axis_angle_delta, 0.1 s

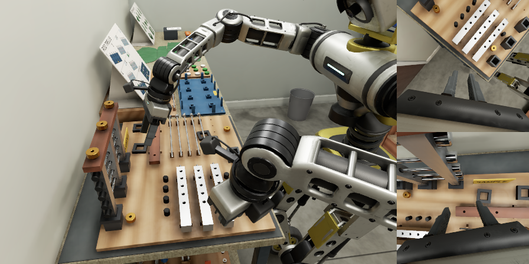R 619 -65 968, 37 10 -92, 22 -98 -2, 61. L 441 288 1020, 10 -28 -95, -89 -45 4, 24. Base. Camera 538 584 1419, -10 -82 -57, -99 12 -1

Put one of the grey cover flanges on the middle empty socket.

right position: 1.5 -3.4 -2.2; rotation: -0.08 0.15 -0.98 9.4
left position: 0.0 0.0 0.0
